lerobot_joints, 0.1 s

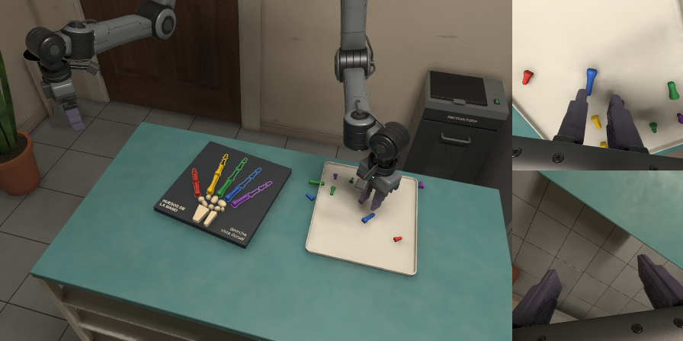R joints 29 3 0 79 9 -108 22, 583 -276 187, 0 1 -100, 52 85 1, 94. L joints 1 9 25 91 54 -100 80, 345 506 64, 0 -1 -100, -38 -93 1, 27. Torso joints 573. Base. Camera 1099 608 892, -60 -36 -72, -51 86 0
{"right_j1.pos": 28.9, "right_j2.pos": 2.7, "right_j3.pos": -0.2, "right_j4.pos": 78.9, "right_j5.pos": 9.0, "right_j6.pos": -108.0, "right_j7.pos": 21.7, "right_grip.pos": 100, "left_j1.pos": 0.6, "left_j2.pos": 8.6, "left_j3.pos": 24.7, "left_j4.pos": 91.3, "left_j5.pos": 53.5, "left_j6.pos": -99.7, "left_j7.pos": 79.5, "left_grip.pos": 28, "t1.pos": 573.2, "forward.pos": 0.0, "left.pos": 0.0, "turn_left.pos": 0.0}

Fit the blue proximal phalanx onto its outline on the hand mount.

{"right_j1.pos": 28.9, "right_j2.pos": 2.7, "right_j3.pos": -0.2, "right_j4.pos": 78.9, "right_j5.pos": 9.0, "right_j6.pos": -108.0, "right_j7.pos": 21.7, "right_grip.pos": 100, "left_j1.pos": 2.6, "left_j2.pos": 7.3, "left_j3.pos": 28.2, "left_j4.pos": 88.0, "left_j5.pos": 52.0, "left_j6.pos": -96.6, "left_j7.pos": 76.2, "left_grip.pos": 28, "t1.pos": 573.2, "forward.pos": 0.0, "left.pos": 0.0, "turn_left.pos": 0.0}
